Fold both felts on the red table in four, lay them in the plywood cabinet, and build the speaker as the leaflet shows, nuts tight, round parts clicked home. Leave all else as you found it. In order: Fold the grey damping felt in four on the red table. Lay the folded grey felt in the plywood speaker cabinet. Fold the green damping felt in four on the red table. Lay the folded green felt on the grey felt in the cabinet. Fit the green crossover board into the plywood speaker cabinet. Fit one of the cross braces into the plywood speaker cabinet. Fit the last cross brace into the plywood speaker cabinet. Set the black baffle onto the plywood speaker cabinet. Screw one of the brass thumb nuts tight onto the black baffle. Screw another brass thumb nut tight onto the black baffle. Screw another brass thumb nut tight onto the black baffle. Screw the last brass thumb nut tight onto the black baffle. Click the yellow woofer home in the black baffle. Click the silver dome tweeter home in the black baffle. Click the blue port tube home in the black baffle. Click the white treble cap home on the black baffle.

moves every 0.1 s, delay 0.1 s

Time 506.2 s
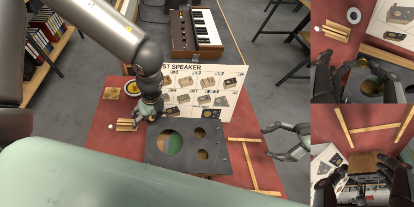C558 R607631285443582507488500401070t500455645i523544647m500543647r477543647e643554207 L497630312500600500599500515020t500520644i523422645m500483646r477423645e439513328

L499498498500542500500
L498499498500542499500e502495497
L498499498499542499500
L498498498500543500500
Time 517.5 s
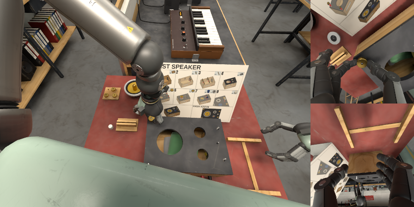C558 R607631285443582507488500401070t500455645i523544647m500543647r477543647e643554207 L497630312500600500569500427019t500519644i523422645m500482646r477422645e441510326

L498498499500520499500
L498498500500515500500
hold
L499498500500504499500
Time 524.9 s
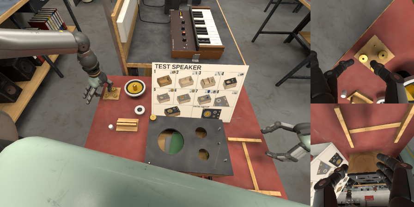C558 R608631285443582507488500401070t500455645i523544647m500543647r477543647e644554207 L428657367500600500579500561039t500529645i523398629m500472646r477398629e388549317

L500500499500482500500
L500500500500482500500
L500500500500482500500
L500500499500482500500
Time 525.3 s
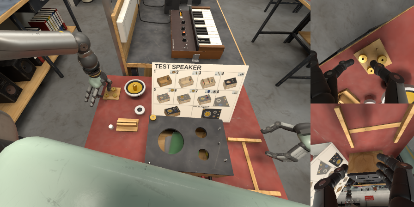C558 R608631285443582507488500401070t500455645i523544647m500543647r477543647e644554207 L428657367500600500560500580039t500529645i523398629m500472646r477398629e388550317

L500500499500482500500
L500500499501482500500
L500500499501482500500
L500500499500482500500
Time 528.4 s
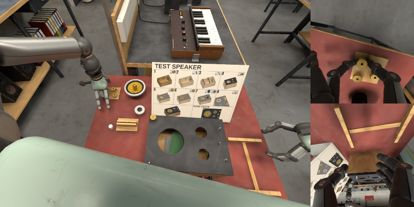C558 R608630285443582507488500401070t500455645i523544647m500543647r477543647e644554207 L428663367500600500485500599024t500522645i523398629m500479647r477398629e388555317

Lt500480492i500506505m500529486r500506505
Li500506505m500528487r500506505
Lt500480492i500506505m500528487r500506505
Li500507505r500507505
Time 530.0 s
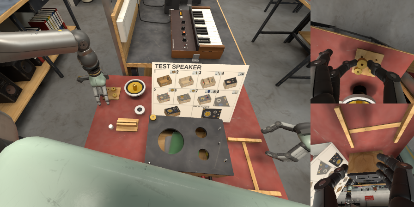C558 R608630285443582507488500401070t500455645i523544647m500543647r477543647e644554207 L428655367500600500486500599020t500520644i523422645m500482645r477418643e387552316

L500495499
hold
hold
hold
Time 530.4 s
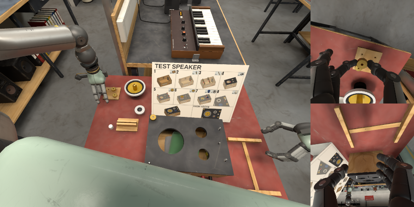C558 R608630285443582507488500401070t500455645i523544647m500543647r477543647e644554207 L428652367500600500486500599020t500520644i523422645m500482645r477421645e386551315

hold
B496500500
B485500500
B469500500
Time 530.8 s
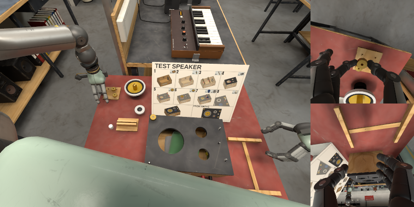C558 R608630284443582507488500401070t500455645i523544647m500543647r477543647e644554207 L428652367500600499486501599020t500520644i523422645m500482645r477421645e386551315

B455500501
B448500501
B445500501
B449500501
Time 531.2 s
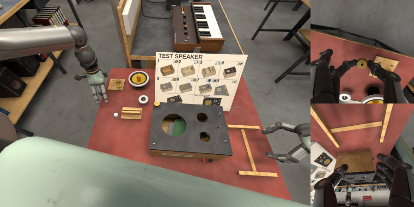C558 R608630284443582507488500401070t500455645i523544647m500543647r477543647e645554209 L428651367500600500486500599020t500520644i523422645m500482645r477421645e386551318

L501502504500500500500 B459500501
B473500500
B489500500
L500501502
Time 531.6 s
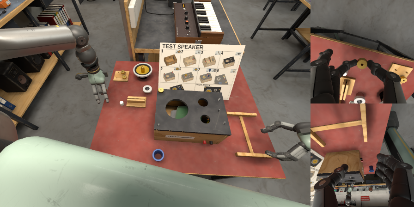C558 R608630286443582507488500401070t500455645i523544647m500543647r477543647e645554210 L428652369500600500485500599020t500520644i523422645m500482645r477421645e387551318

hold
hold
hold
hold
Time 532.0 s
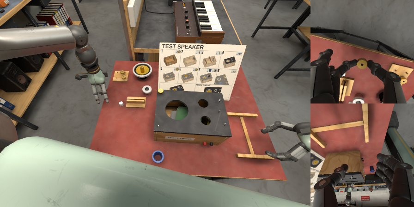C558 R608630285443582507488500401070t500455645i523544647m500543647r477543647e644553207 L428652367500600500485500599020t500520644i523422645m500482645r477421645e386551314

hold
hold
hold
hold
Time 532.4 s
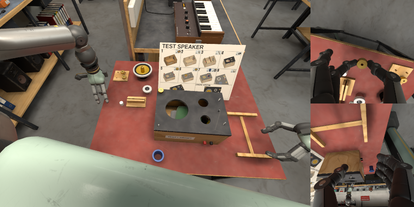C558 R608630285443582507488500401070t500455645i523544647m500543647r477543647e644554207 L428652367500600500485500599020t500520644i523422645m500482645r477421645e386551315

L502493496500496500500
L506485492500492500500
L511477489501487500500
L513473487501483500500e501485499
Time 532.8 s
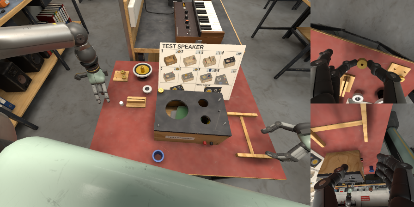C558 R608630285443582507488500401070t500455645i523544647m500543647r477543647e644554207 L430648365500600500477500597020t500520644i523422645m500482645r477421645e385550314

L515473486500482500500e503478501
L517474485500482500500e505479502
L518476484500482500500e504480501
L518478484500482499500e505481501
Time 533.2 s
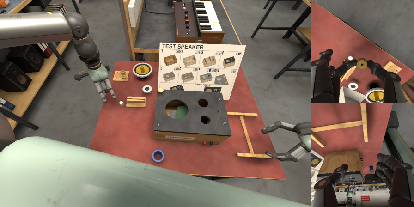C558 R608630285443582507488500401070t500455645i523544647m500543647r477543647e644554207 L437637359499600501452499588020t500520644i523422645m500482645r477421645e385543314

L519481483499482499500e507484503
L520484482499482500500e509487505
L522486482500482500500e509489505
L524486481500481500500e511486506
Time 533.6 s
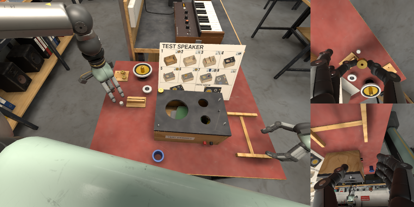C558 R608630285443582507488500401070t500455645i523544647m500543647r477543647e644554207 L446629352500600500430500571020t500520644i523422645m500482645r477421645e387536314

L525486480500481500500e514484507
L526487478500482500500e516486508
L527489478500482500500e516490509
L528489479500482499500e518485508
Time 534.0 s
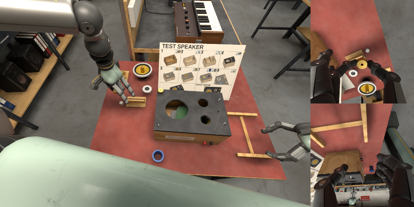C558 R608630285443582507488500401070t500455645i523544647m500543647r477543647e644554207 L457623343499600500413499550020t500520644i523422645m500482645r477421645e393529317

L529490478500482499500e522482508
L528491477500482500500e522485509
L528492477500481500500e522490510
L528493478500481499500e524493510
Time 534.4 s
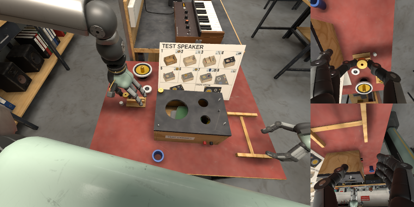C558 R608630285443582507488500401070t500455645i523544647m500543647r477543647e644554207 L470619334499600501403499524020t500520644i523422645m500482645r477421645e402523321

L526495478499482499500
L525496478499482499500
L524498479500481500500
L523500478500481500500
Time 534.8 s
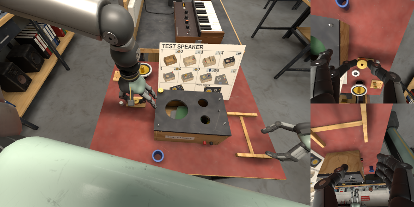C558 R608630285443582507488500401070t500455645i523544647m500543647r477543647e644554207 L482618325500600500400500497020t500520644i523422645m500482645r477421645e412520325

L523501478500482499500
L522502479500482499500
L521503479500482500500e529499507
L520504479500482500500e530499506
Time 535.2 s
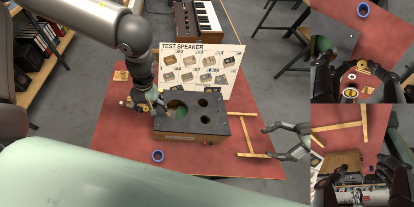C558 R607630285443582507488500401070t500455645i523544647m500543647r477543647e644554207 L492619315500600500405500469020t500520644i523422645m500482645r477421645e424520329

L520505479500482499500e529502505
L519507480500483499500
L515506483500485499500
L510504488500489500500
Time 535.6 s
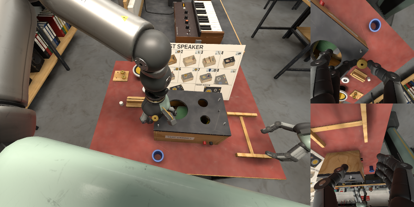C558 R607630285443582507488500401070t500455645i523544647m500543647r477543647e643554207 L501621307500600500416500446020t500520644i523422645m500482645r477421645e437521331

L504502493
hold
L498500499500500499500
hold
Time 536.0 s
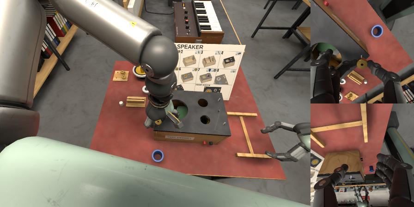C558 R607630285443582507488500401070t500455645i523544647m500543647r477543647e643554207 L503622304500600500420500440020t500520644i523422645m500482645r477421645e442522332

hold
L500502499
L500505499
L499506499
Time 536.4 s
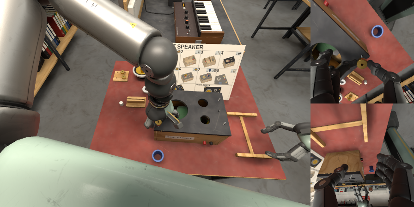C558 R607630285443582507488500401070t500455645i523544647m500543647r477543647e643554207 L504623304500600500420500440020t500520644i523422645m500482645r477421645e442523332

L499505500
L499505500
L499504499
L499503499
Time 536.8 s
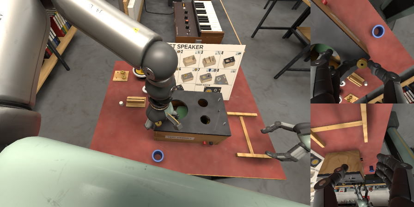C558 R607630285443582507488500401070t500455645i523544647m500543647r477543647e643554207 L504626305500600500420500440020t500520644i523422645m500482645r477421645e443525333

L499503499
L499503499
L498502499
L498501499
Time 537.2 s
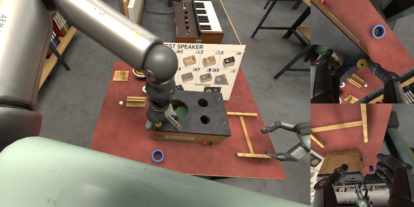C558 R607630285443582507488500401070t500455645i523544647m500543647r477543647e643554207 L504628304500600500420500440020t500520644i523422645m500482645r477421645e443526333

hold
hold
hold
L499501499
L499502499
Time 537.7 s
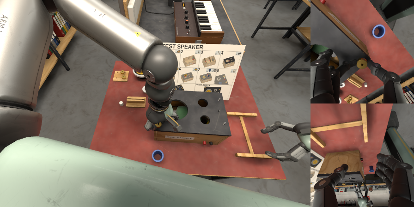C558 R607630285443582507488500401070t500455645i523544647m500543647r477543647e643554207 L504628304500600500420500440020t500520644i523422645m500482645r477421645e443526333

L499502499
L499502499
L499502499
L499502499
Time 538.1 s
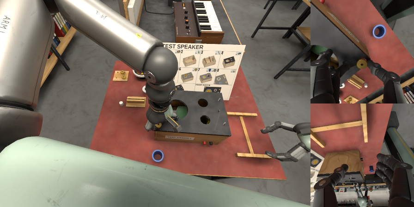C558 R607630285443582507488500401070t500455645i523544647m500543647r477543647e643554207 L504629304500600500420500440020t500520644i523422645m500481645r477421645e444527333

hold
hold
L499501499500510500500
L499501499500523500500e503497499
L499501499500536500500
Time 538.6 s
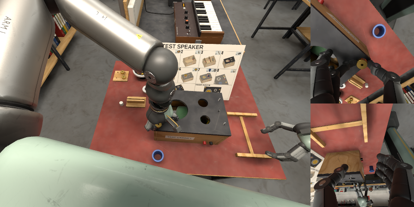C558 R607630285443582507488500401070t500455645i523544647m500543647r477543647e643554207 L504629305500600500417500445020t500520644i523422645m500482645r477421645e444527334

L499501499500546500500
L498501499500550500500e502494498
L498501499500551500500t500480491m500528488r500499499
L499501498500552500500
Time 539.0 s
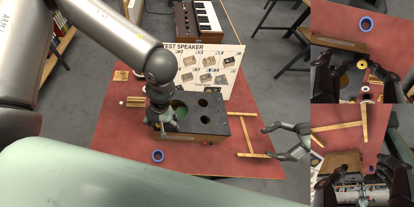C558 R607631285443582507488500401070t500455645i523544647m500543647r477543647e644554207 L504629305500600500400500503020t500520644i523422645m500481645r477421645e445525333

L499501498500551500500e504495498
L498501498500552500500r500502500
L498501498500552500500
L498501498499552501500e504494498
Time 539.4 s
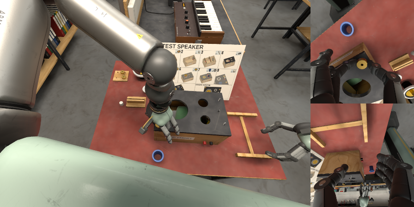C558 R607630285443582507488500401070t500455645i523544647m500543647r477543647e644554207 L503629304500600501430500572020t500520644i523422645m500482646r477421644e445522332

L498501498499551501500
L498501498500551500500
L498501498500551500500e502495498
L498501498500552500500
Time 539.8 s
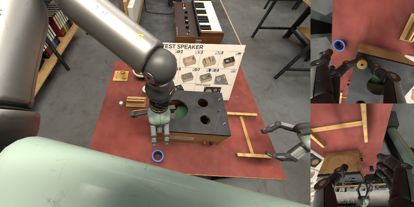C558 R607631285443582507488500401070t500455645i523544647m500543647r477543647e643554207 L503629305500600500499500600020t500520644i523422645m500482646r477423645e446520331

L498501498500552500500e503495498
L497501498499551500500
L497501498499551500500e504494497
L497501498500551500500
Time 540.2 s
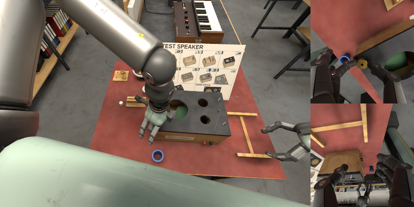C558 R607630285443582507488500401070t500455645i523544647m500543647r477543647e643554207 L503629305500600500569500573020t500520644i523422645m500482646r477423645e446517330

L497501498500552500500
L497501498500552500500
L497501499500552500500e504494496
L497501499500551500500
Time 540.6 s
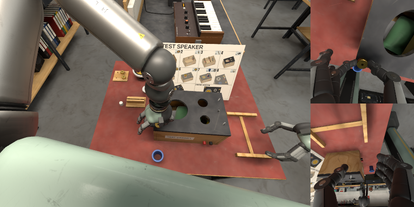C558 R607631285443582507488500401070t500455645i523544647m500543647r477543647e643554207 L503629305500600500600500505020t500520644i523422645m500482646r477423645e447515329

L497501499500551500500
L497501499500552500500e505494497
L497501499500551500500
L497501499500551501500
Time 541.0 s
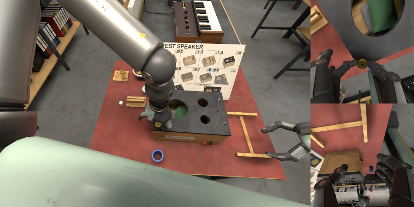C558 R607630285443582507488500401070t500455645i523544647m500543647r477543647e643554207 L504629305501600500576500435020t500520644i523422645m500482646r477423645e449511327

L497501499500551501500e506494496
L497501499499551500500
L497500499499549500500
L497501499500541500500e506495497
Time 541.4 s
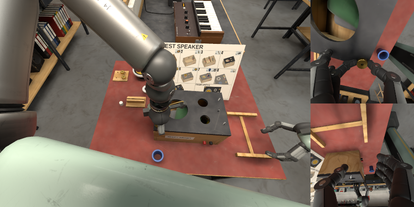C558 R607630285443582507488500401070t500455645i523544647m500543647r477543647e643554208 L504629305500600500510500400020t500520644i523422645m500482646r477423645e450509325

L498501499500530500500
L498500499500516500500
hold
hold
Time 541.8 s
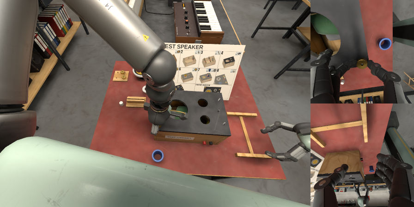C558 R607631285443582507488500401070t500455645i523544647m500543647r477543647e643554208 L504630305500600500465500406020t500520644i523422645m500482646r477423645e452507324

L497500499t500485494m500521492
L497499499t500495498m500508498
Lt500501500m500501500
L497499499500497500500m500500499
L497499499500478500500t500501500m500500499
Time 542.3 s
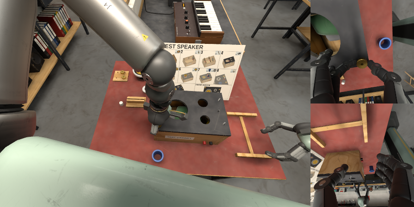C558 R607631285443582507488500401070t500455645i523544647m500543647r477543647e643554207 L504629305500600500465500406024t500521644i523422645m500480646r477423645e452507324

L498500499500457500500t500501500m500500499
L499500499500447500500t500503500i500497499m500498500r500497499e498507504
L500499499500446500500t500504500m500497500
L499499499500445500500t500503500i500496498r500496498
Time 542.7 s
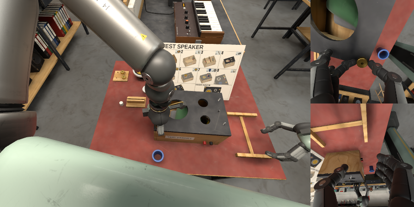C558 R607630285443582507488500401070t500455645i523544647m500543647r477543647e644554207 L504629305500600500527500404027t500523644i523421645m500478646r477421644e451509325

L499500499500445500500i500488493r500488493e497506504
L499500499500446500500t500501501i500487492r500483490
L499499499501446500500t500501501i500487491m500499501r500485490
L499499499501445500500i500489491r500489492
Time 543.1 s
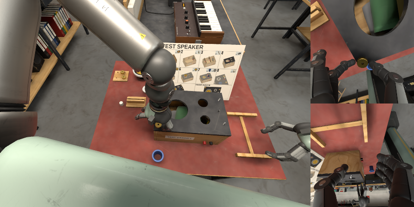C558 R607630285443582507488500401070t500455645i523544647m500543647r477543647e643554207 L503629305500600500589500455032t500526644i523409638m500476646r477407637e449512327

L499500499500446500500t500501500i500491493r500493495e498506503
L499500500500445500500r500495496
L499499500501445500500i500497497
L499499499501446500500i500499499e499506503
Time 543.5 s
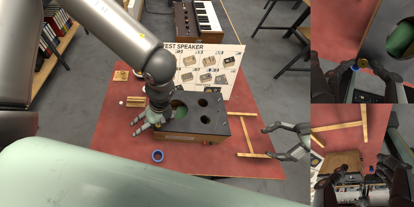C558 R607630285443582507488500401070t500455645i523544647m500543647r477543647e643554207 L503629305500600500594500535034t500527645i523398630m500475647r477398630e448515329

L499500499500446500500i500499499
L499500499500446500500
L499500499500445500500e500506502
L498500499500446500500
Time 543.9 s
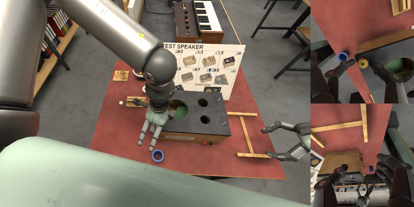C558 R607630285443582507488500401070t500455645i523544647m500543647r477543647e643554207 L504629304500600500538500592034t500527645i523398629m500475647r477398629e446518330

L499499499501445500500
L499499499501445500500e499506503
L499499499500446500500
L499500499500445500500e498506503
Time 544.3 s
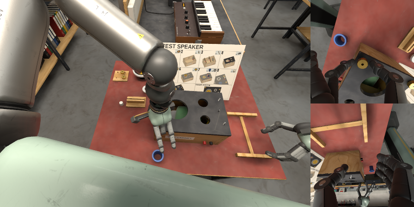C558 R607630285443582507488500401070t500455645i523544647m500543647r477543647e643554207 L503629305500600500458500591034t500527645i523398629m500475647r477398629e446521331

L499500500500445500500
L499499500501446500500
L499499499501445500500e499505502
L499499499500445500500
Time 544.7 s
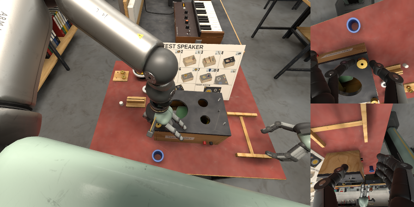C558 R607630285443582507488500401070t500455645i523544647m500543647r477543647e643554207 L503629305499600500405499530034t500527645i523398629m500475647r477398629e445524332

L499499499500446499500e498505501
L498500499500446500500
L498500499500450500500
L499500499501469500500
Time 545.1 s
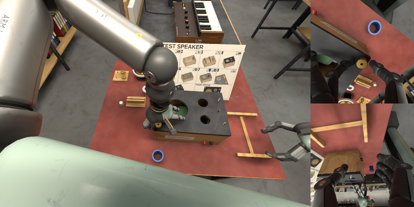C558 R607630285443582507488500401070t500455645i523544647m500543647r477543647e643554207 L503629305499600499413499451034t500527645i523398629m500475647r477398629e444526333

L499499499501488500500
hold
hold
Lt500499500m500502500
Lt500495500m500506500
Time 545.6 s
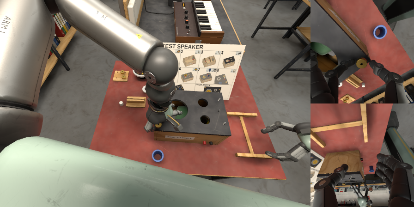C558 R607630285443582507488500401070t500455645i523544647m500543647r477543647e643554207 L503629305499600500424500435034t500527645i523398629m500475647r477398629e444527333

Lt500492500m500509500
Lt500489500m500506500
Lt500498499i500501501m500506498r500501501
Lt500491496i500503503m500520491r500504504
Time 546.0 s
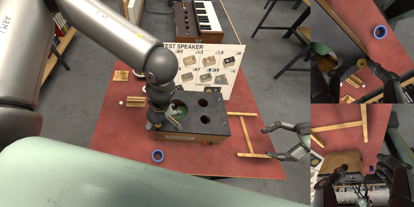C558 R607630285443582507488500401070t500455645i523544647m500543647r477543647e643554207 L503629305499600500424500436024t500521645i523398629m500479648r477398629e444527333

Lt500481490i500506505m500535481r500506505
Lt500475487i500506505m500541475r500506505
L498499499500502500500t500476488i500506505m500539477r500506505
L498499499500511500500t500475488i500506505m500541476r500506505
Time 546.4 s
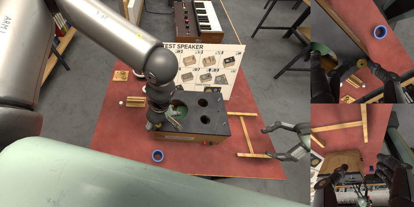C558 R607630285443582507488500401070t500455645i523544647m500543647r477543647e643554207 L503629304499600500423500436020t500519644i523403634m500481646r477403634e444527333

L499499499500522500500i500507505r500507505e501495499
L499499499499535500500i500507505
L499499499499546500500
L498499499500550500500i500505503r500503502e502493498
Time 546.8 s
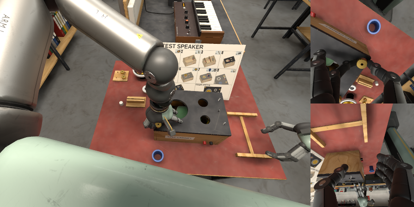C558 R607630285443582507488500401070t500455645i523544647m500543647r477543647e643554207 L503629305500600500404499472020t500519644i523411640m500481646r477411640e444526333

L498499499500552500500t500475488i500503502r500504502
L499499499500552500500
L499499499500552500500e502493498
L498499499500552500500r500504502
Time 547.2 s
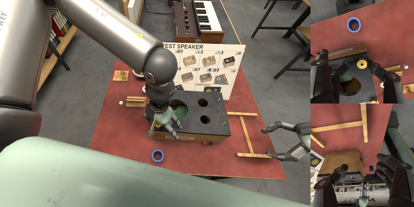C558 R607630285443582507488500401070t500455645i523544647m500543647r477543647e643554207 L503629305500600500412500547020t500519644i523414642m500482646r477415642e445524332

L499499498500551500500
L499499498500551500500i500499499r500504502e504493497
L498499498500552500500
L498498498500552500500i500500499m500540477r500503501
